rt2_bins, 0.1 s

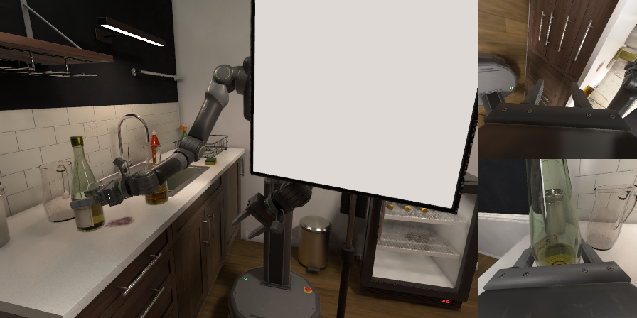R 630 -548 1048, 37 -90 -21, -92 -38 0, 79. L 548 -37 971, -14 -71 -69, 20 -70 68, 55. Camera 1213 131 1359, -94 -26 -24, -26 96 -1

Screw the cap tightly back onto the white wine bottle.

0 128 128 128 128 128 128 95 128 128 128 128 128 128 128
